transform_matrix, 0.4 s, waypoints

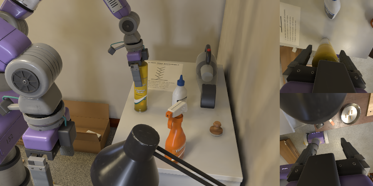R 382 -293 1133, 0 0 -100, 0 -100 0, 94. L 454 320 1006, 18 0 -98, 0 -100 0, 94. Camera 609 -669 1572, -13 83 -54, 99 16 0
right matrix: 1.000 0.000 0.000 0.382 0.000 -1.000 0.000 -0.293 0.000 0.000 -1.000 1.133; gripper: 0.094
left matrix: 0.985 0.001 0.175 0.454 0.002 -1.000 -0.001 0.320 0.175 0.001 -0.985 1.006; gripper: 0.094

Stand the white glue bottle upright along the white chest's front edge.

left matrix: 0.985 0.000 0.175 0.457 0.000 -1.000 -0.001 0.320 0.175 0.001 -0.985 1.065
